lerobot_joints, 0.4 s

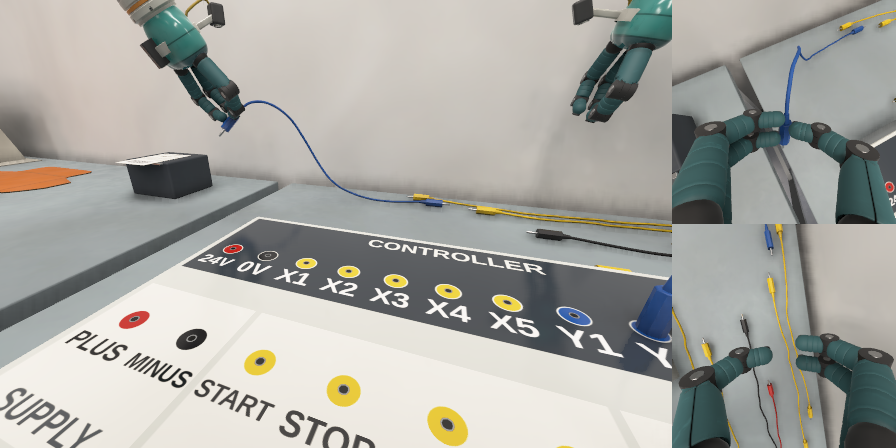R joints 103 79 -73 79 100 -76 51, 621 -354 961, 24 13 -96, 87 -46 15, 22, tips 0 -20 129, 12 19 130, -12 19 130. L joints 117 64 -95 77 117 -49 72, 677 163 962, 35 -42 -84, -75 -66 1, 5, tips 0 14 131, 12 -7 131, -12 -11 131. Torso joints 416. Base. Head 0 23. Camera 193 0 983, 92 0 -39, 0 -100 0
{"right_j1.pos": 103.0, "right_j2.pos": 78.7, "right_j3.pos": -73.2, "right_j4.pos": 78.9, "right_j5.pos": 100.2, "right_j6.pos": -76.4, "right_j7.pos": 50.9, "right_grip.pos": 18, "right_thumb_x.pos": 0.0, "right_thumb_y.pos": -20.1, "right_thumb_z.pos": 129.1, "right_index_x.pos": 11.5, "right_index_y.pos": 19.1, "right_index_z.pos": 130.5, "right_middle_x.pos": -11.5, "right_middle_y.pos": 19.3, "right_middle_z.pos": 130.5, "left_j1.pos": 117.1, "left_j2.pos": 64.2, "left_j3.pos": -94.7, "left_j4.pos": 77.2, "left_j5.pos": 117.2, "left_j6.pos": -49.4, "left_j7.pos": 72.1, "left_grip.pos": 4, "left_thumb_x.pos": 0.0, "left_thumb_y.pos": 13.5, "left_thumb_z.pos": 130.8, "left_index_x.pos": 11.5, "left_index_y.pos": -7.4, "left_index_z.pos": 131.2, "left_middle_x.pos": -11.5, "left_middle_y.pos": -10.6, "left_middle_z.pos": 131.1, "t1.pos": 416.1, "forward.pos": 0.0, "left.pos": 0.0, "turn_left.pos": 0.0, "pan.pos": 0.0, "tilt.pos": 23.0}

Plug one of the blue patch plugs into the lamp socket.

{"right_j1.pos": 103.0, "right_j2.pos": 78.6, "right_j3.pos": -73.2, "right_j4.pos": 78.8, "right_j5.pos": 100.2, "right_j6.pos": -76.5, "right_j7.pos": 50.9, "right_grip.pos": 17, "right_thumb_x.pos": 0.0, "right_thumb_y.pos": -20.1, "right_thumb_z.pos": 129.1, "right_index_x.pos": 11.5, "right_index_y.pos": 19.2, "right_index_z.pos": 130.4, "right_middle_x.pos": -11.5, "right_middle_y.pos": 19.4, "right_middle_z.pos": 130.4, "left_j1.pos": 117.3, "left_j2.pos": 59.7, "left_j3.pos": -93.6, "left_j4.pos": 75.2, "left_j5.pos": 116.5, "left_j6.pos": -49.9, "left_j7.pos": 72.9, "left_grip.pos": 0, "left_thumb_x.pos": 0.0, "left_thumb_y.pos": -6.5, "left_thumb_z.pos": 114.7, "left_index_x.pos": 11.5, "left_index_y.pos": 6.3, "left_index_z.pos": 122.7, "left_middle_x.pos": -11.5, "left_middle_y.pos": 7.3, "left_middle_z.pos": 119.8, "t1.pos": 416.1, "forward.pos": 2.6, "left.pos": 9.8, "turn_left.pos": 1.9, "pan.pos": 0.0, "tilt.pos": 23.0}
